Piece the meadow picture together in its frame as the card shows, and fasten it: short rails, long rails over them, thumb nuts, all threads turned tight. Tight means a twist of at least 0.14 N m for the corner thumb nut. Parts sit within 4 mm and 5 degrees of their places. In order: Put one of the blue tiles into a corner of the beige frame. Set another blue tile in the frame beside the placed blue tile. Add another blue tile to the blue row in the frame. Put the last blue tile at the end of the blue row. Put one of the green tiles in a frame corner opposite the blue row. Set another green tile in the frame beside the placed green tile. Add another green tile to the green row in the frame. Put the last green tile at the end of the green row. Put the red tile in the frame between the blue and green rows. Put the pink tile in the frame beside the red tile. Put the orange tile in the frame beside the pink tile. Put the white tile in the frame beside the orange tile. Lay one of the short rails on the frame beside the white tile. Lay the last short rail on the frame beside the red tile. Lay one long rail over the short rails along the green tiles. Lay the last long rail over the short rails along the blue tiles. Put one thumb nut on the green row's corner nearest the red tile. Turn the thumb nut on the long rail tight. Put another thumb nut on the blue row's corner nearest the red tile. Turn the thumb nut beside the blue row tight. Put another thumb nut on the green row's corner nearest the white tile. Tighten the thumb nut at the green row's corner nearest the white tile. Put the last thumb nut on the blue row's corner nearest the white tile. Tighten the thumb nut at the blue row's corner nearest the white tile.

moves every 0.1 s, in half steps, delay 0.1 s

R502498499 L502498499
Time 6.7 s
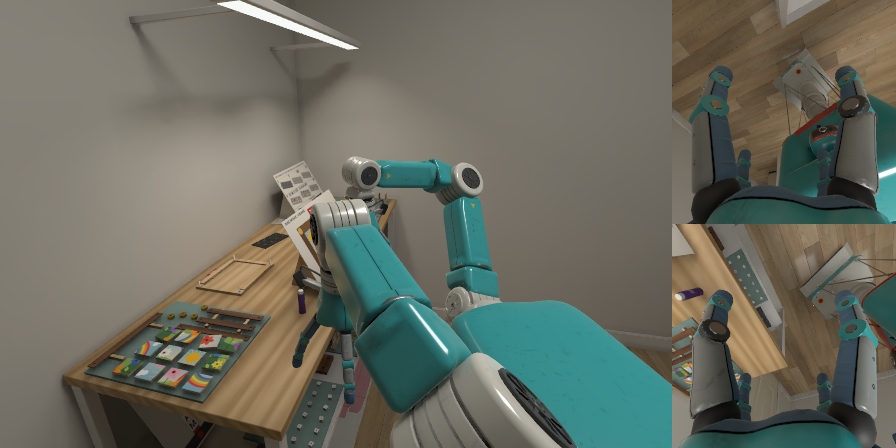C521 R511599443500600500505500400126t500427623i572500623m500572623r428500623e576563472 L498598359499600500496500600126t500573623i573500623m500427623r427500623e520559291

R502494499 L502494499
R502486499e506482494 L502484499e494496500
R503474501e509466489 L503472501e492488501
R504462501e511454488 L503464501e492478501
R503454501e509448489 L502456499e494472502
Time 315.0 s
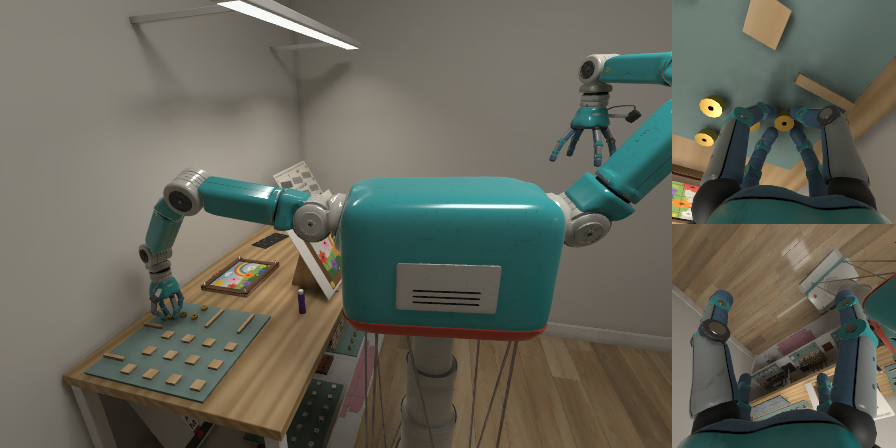C521 R660550483500600500401500515126t500427623i572500623m500572623r428500623e666507411 L364661486500600500442500418023t500518623i518500624m500481623r482500623e408556459

Lt500496498i493500497m500505498r506500497
Lt500493496i488500494m500510495r511500494
Lt500491495i486500492m500513493r514500493
Li487500493r512500494
hold
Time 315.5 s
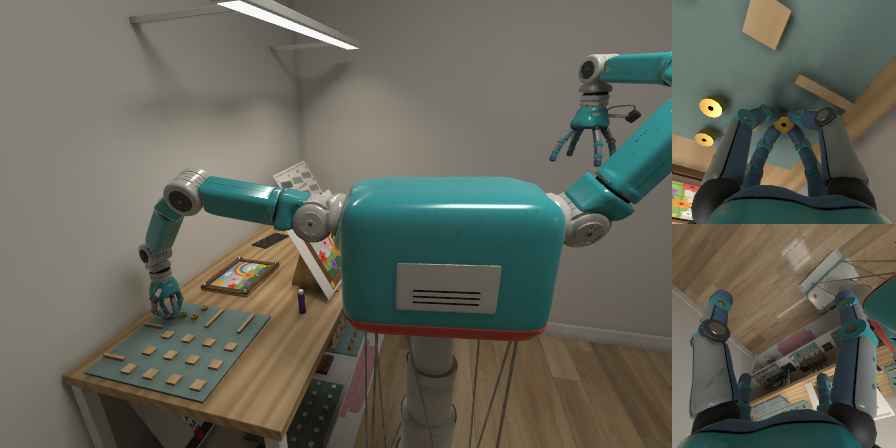C521 R660550483500600500401500515126t500427623i572500623m500572623r428500623e666507411 L364661486500600500442500418016t500514622i514500623m500485622r485500622e408556459

Lt500493497m500511495
hold
hold
L500488500
L500478500
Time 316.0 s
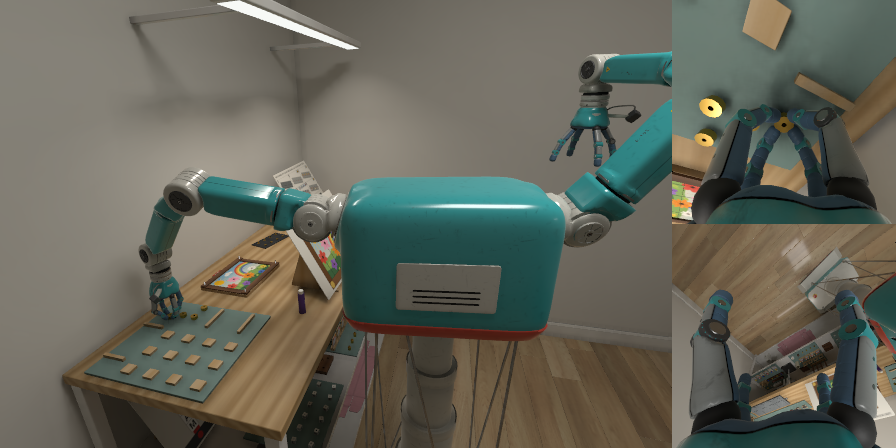C521 R660550483500600500401500515126t500427623i572500623m500572623r428500623e666507411 L364661486500600500442500418016t500514622i514500623m500485622r485500622e408556459

L499474498
L499476498
L502484499
hold
hold
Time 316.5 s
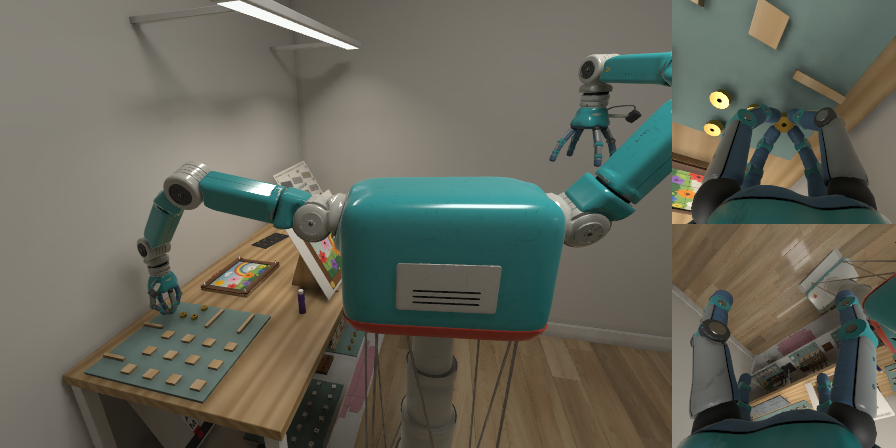C521 R660550483500600500401500515126t500427623i572500623m500572623r428500623e666507411 L364656486500600500442500418016t500514622i514500623m500485622r485500622e409552459

hold
hold
L503476503
L508454506
L526438523500498500500
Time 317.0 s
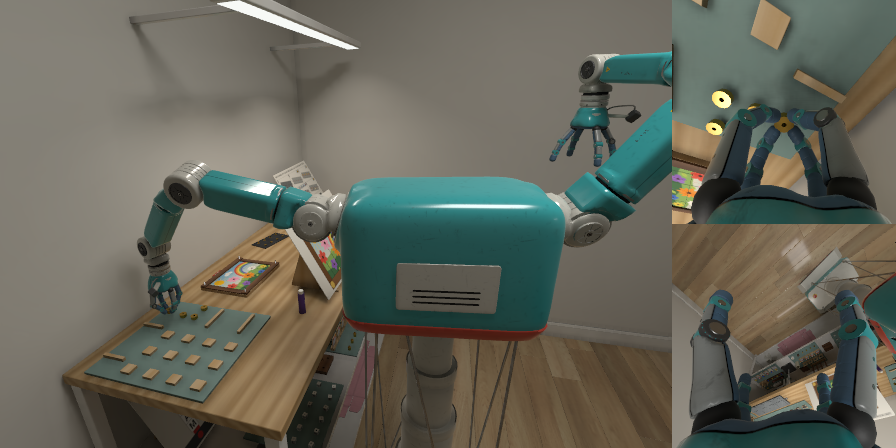C521 R660550483500600500401500515126t500427623i572500623m500572623r428500623e666507411 L364654486500600500442500418016t500514622i514500623m500485622r485500622e410551459

L548434541500496500500
L565442555500494500500
L577454563500494500500
L586466564500494500500
L593474564500492500500
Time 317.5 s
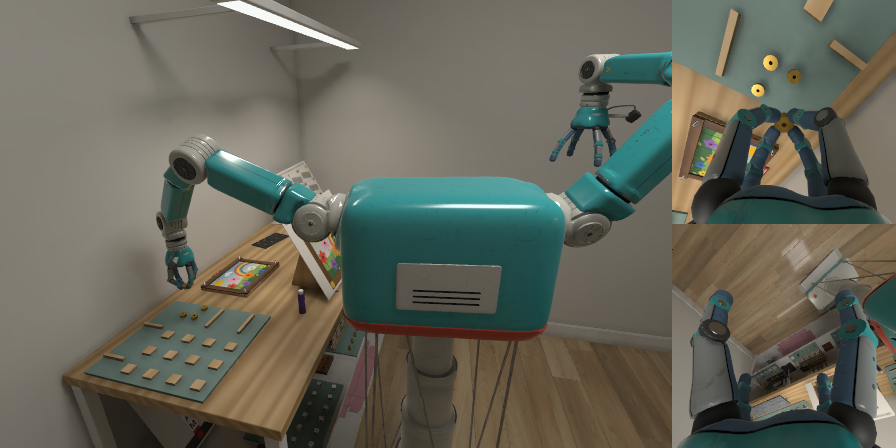C521 R660550483500600500401500515126t500427623i572500623m500572623r428500623e666507411 L378639498499600500445500416016t500514622i514500623m500485622r485500622e416536460

L598482560499490498500
L599492556499492498500
L600508553502492499500
L595526547502492499500e487530516
L572550534e466566502
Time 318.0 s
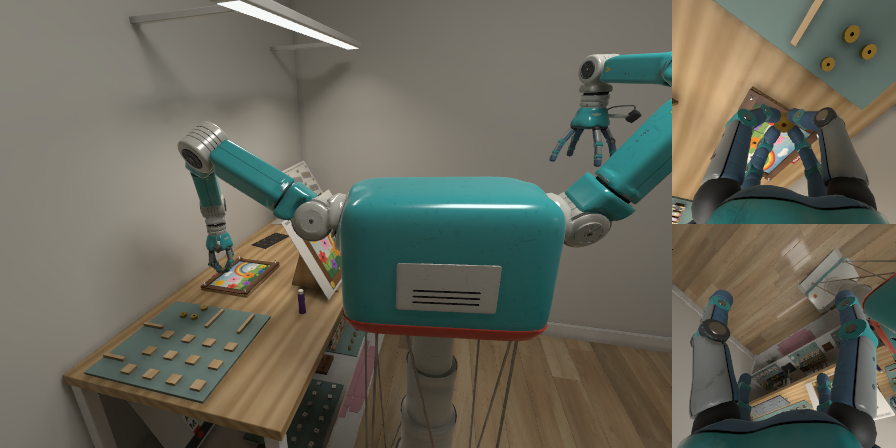C521 R660550483500600500401500515126t500427623i572500623m500572623r428500623e666507411 L404636514500600500451500413016t500514622i514500623m500485622r485500622e420531465

L543564522500496500500e445606480
L520562512e447620466
L505550506503496500500e464598472
L503532503e484554487
hold
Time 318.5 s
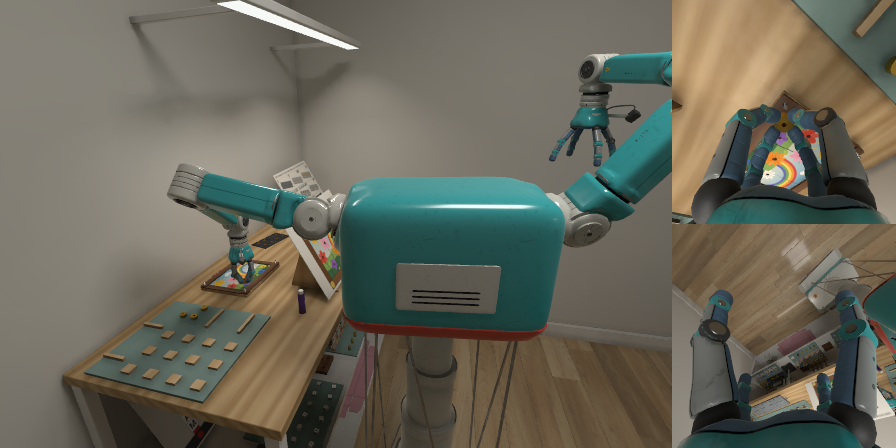C521 R660549483500600501401500515126t500427623i572500623m500572623r428500623e666507411 L415651519500600500455500411016t500514622i514500623m500485622r485500622e409556461

hold
Lt500492496i489501494
hold
hold
hold
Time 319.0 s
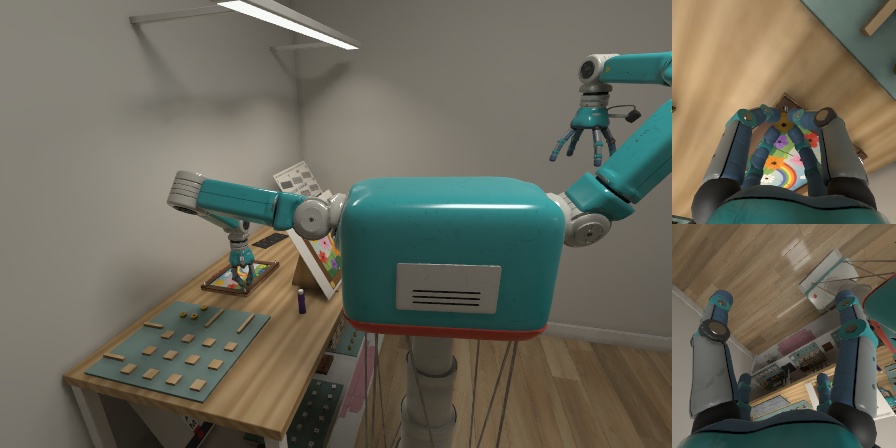C521 R660550483500600500401500515126t500427623i572500623m500572623r428500623e666507411 L415653519500600500455500411016t500514622i514500623m500485622r485500622e408558460

L499500496
L497504493
L497504493
L497504497
L500506500
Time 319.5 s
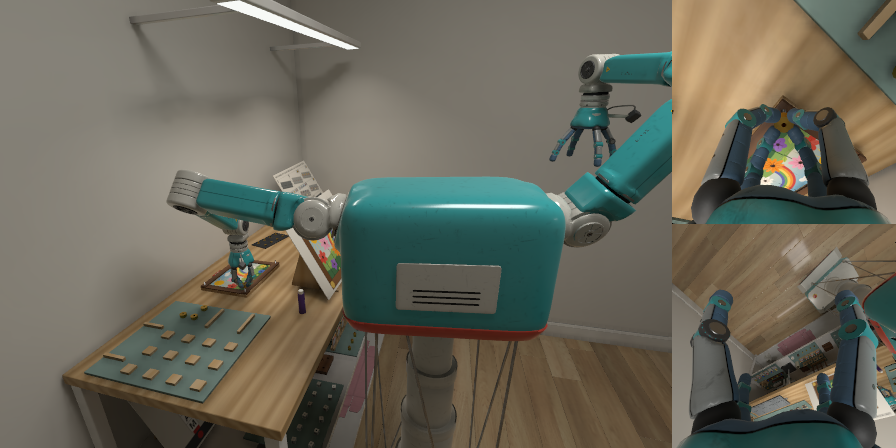C521 R660550483500600500401500515126t500427623i572500623m500572623r428500623e666507411 L415654518500600500455500411016t500514622i514500622m500485622r485500622e408557460

L500508500
L500508500
L500508500
L500506500
L499504498500502500500
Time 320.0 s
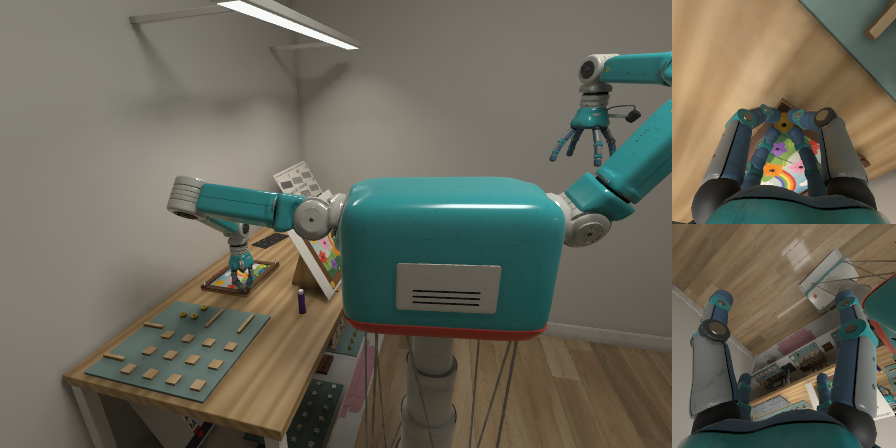C521 R660550483500600500401500515126t500427623i572500623m500572623r428500623e666507411 L415657519500600500455500411016t500514622i514500622m500485622r485500622e408561459

L499500498500506500500
L499500498500512500500
L500500500500528500500
L500500500500548500500
L499500498500576500500
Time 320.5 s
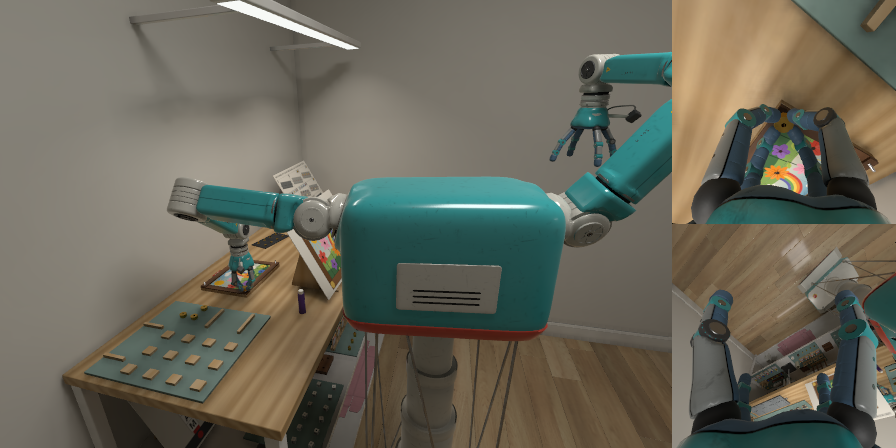C521 R660550483500600500401500515126t500427623i572500623m500572623r428500623e666507411 L415657518500600500445500416016t500514622i514500622m500485622r485500622e408562459

L500500500500598500500
L500500500499608498500
L500500500499612498500
L500500500500612500500
L500500500500612500500
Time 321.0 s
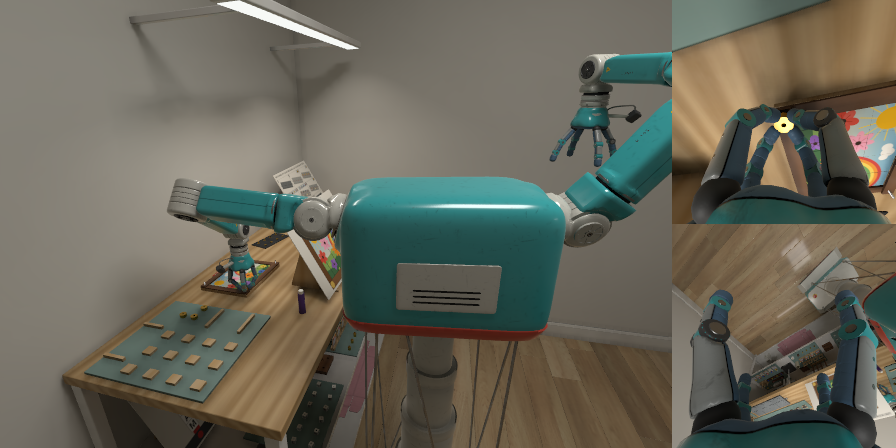C521 R660550483500600500401500515126t500427623i572500623m500572623r428500623e666507411 L415657519500600500401500488016t500514622i514500622m500485622r485500622e408562459

L499500498499612498500
L499500498499612498500
L500500497499612498500i489501495m499512494r511501495
L500500497500612500500
L500500497499612498500
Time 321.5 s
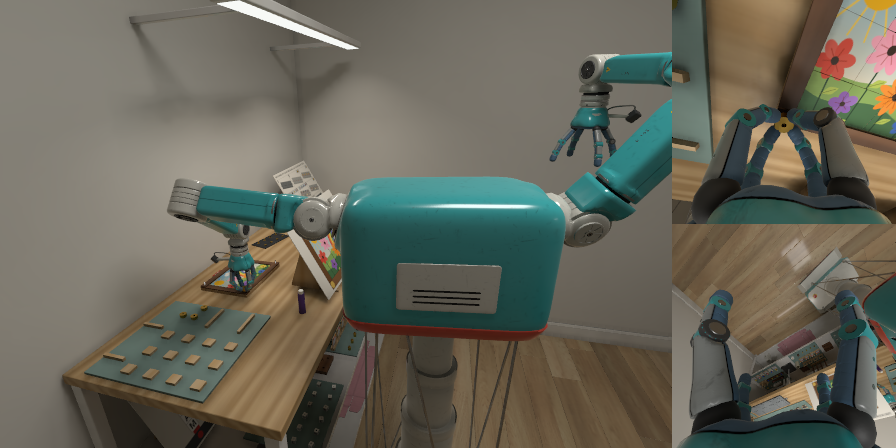C521 R660550483500600500401500515126t500427623i572500623m500572623r428500623e666507411 L415657519500600500439500579016t500514622i514500622m500485622r485500622e408562459

L500500497499610498500
L499500498499612498500
L499500498500612500500
L499500498500612500500
L499500498499612498500e498510494
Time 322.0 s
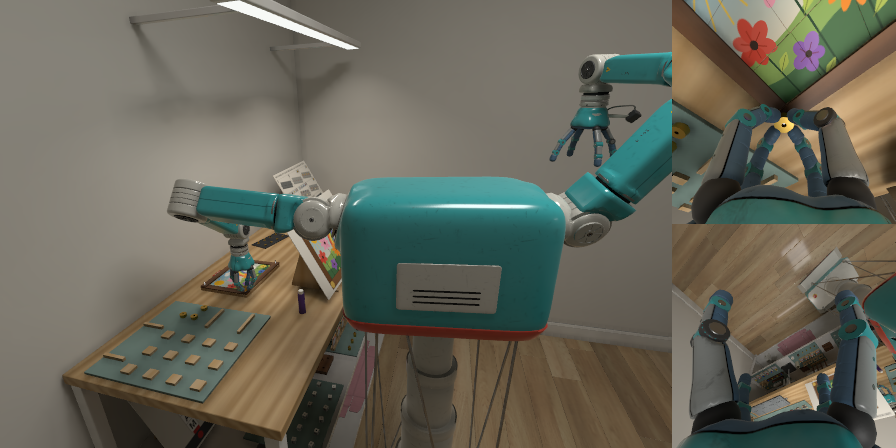C521 R660550483500600500401500515126t500427623i572500623m500572623r428500623e666507411 L415657519500600500537500593015t500514622i514500622m500485622r485500622e408562459

L499500498499612498500
L499500498499612498500
L499500498500612500500
L499500498500610500500
L499500498499612498500
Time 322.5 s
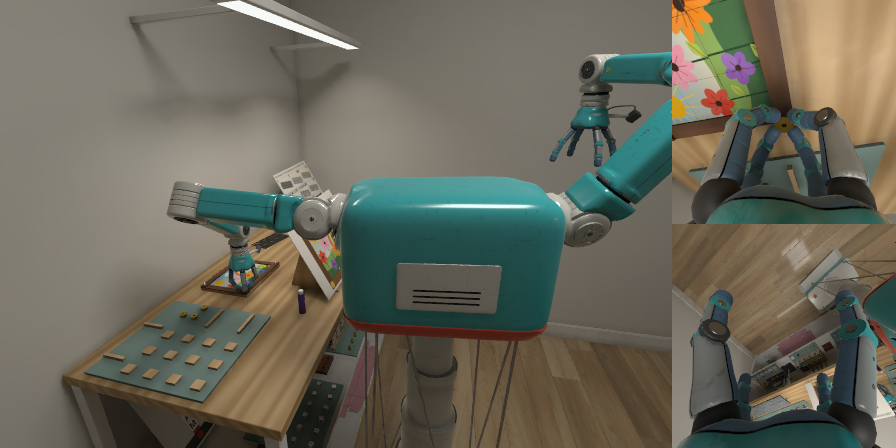C521 R660550483500600500401500515126t500427623i572500623m500572623r428500623e666507411 L415657519500600500599500515015t500514622i514500623m500485622r485500622e407563459

L499500498499612498500
L499500498499612498500
L499500498500612500500
L499500498500610500500
L499500498500608500500
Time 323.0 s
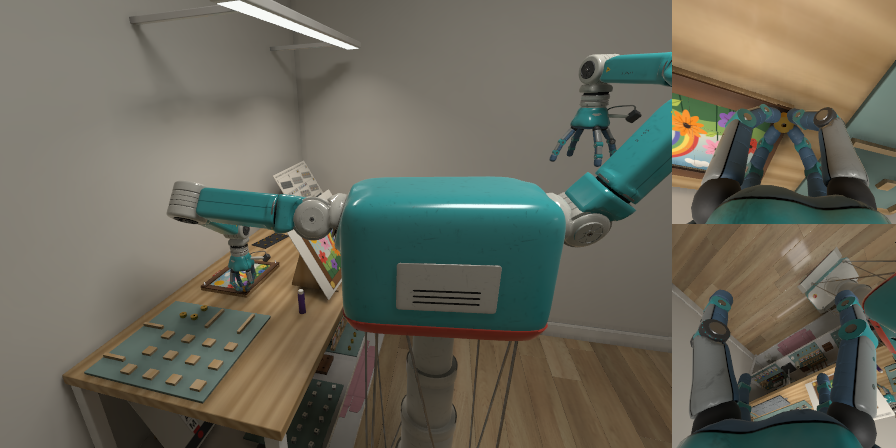C521 R660550483500600500401500515126t500427623i572500623m500572623r428500623e666507411 L415657518500600500564500423015t500514622i514500623m500485622r485500622e407563459

L499500498499590498500
L499500498499568498500
L499500498500538500500
hold
hold
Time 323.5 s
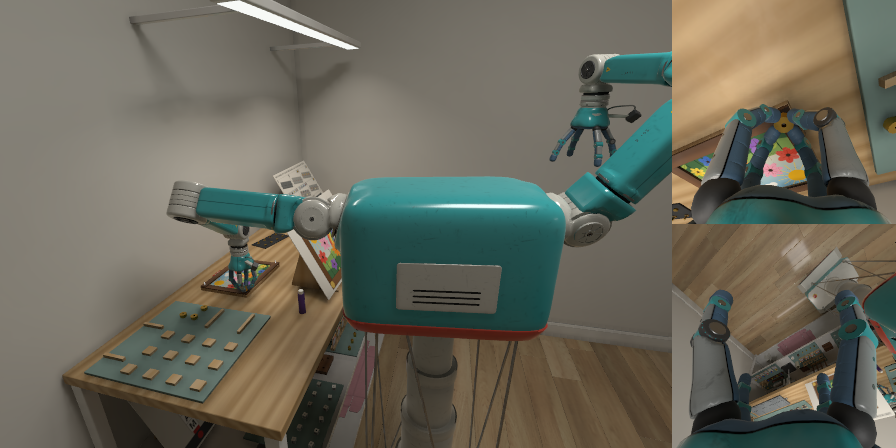C521 R660550483500600500401500515126t500427623i572500623m500572623r428500623e666507411 L415657518500600500497500400015t500514622i514500623m500485622r485500622e407563458

L500500500500496500500t500494497i492501497m500509496r509501496
L500500500500484500500t500498499i497500499m500503499r503500499
L499500498500446500500t500501500i501500500m500499500r499500500
L499498498500406500500t500502500i502500500m500498500r498500500
L500498500500386503500t500503500i503500500m500497500r497500500
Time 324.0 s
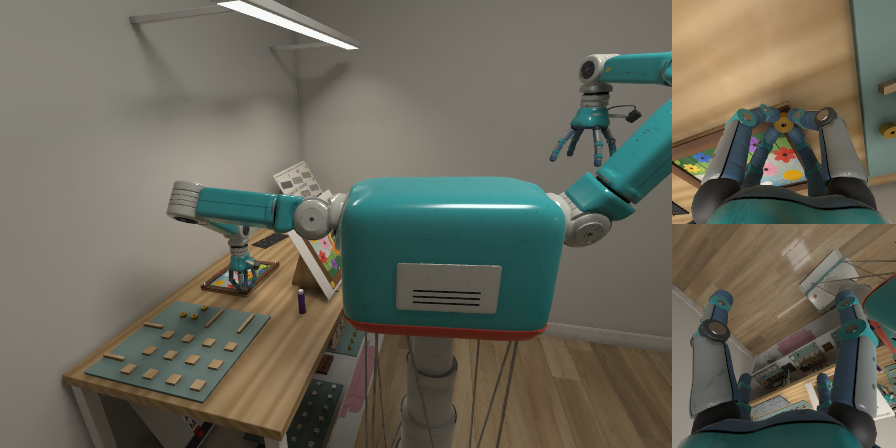C521 R660550483500600500401500515126t500427623i572500623m500572623r428500623e666507411 L415657518500600500513500401017t500515622i515500623m500484622r484500623e407563459

L500498500501382502500
L500498500501382502500t500502500
L499496498500384500500i502500500e499506496
L500496500501384502500t500502500i502500500m500499500r499500500
L500498500501382502500r498500500
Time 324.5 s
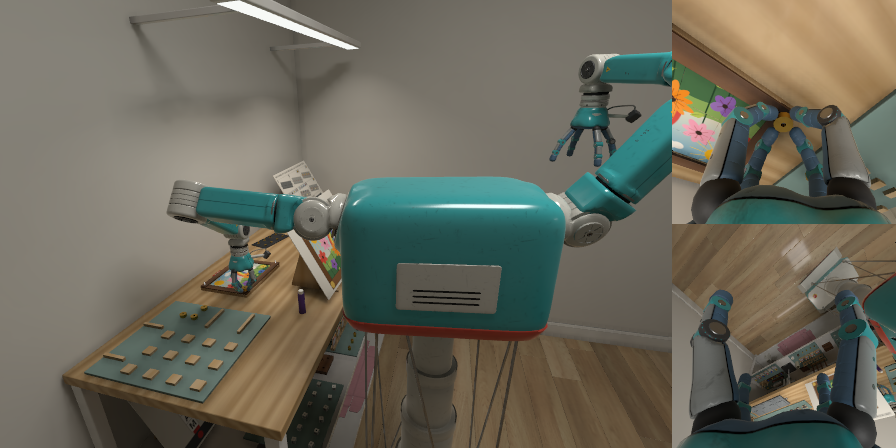C521 R660550483500600500401500515126t500427623i572500623m500572623r428500623e666507411 L415657518500600500593500464023t500518622i518500623m500481622r482500623e407563459

L500496500501382502500
L500498500500384500500t500501501i501500500m500499501
L500498500501384502500
L500498500501384502500
L500496500501384502500
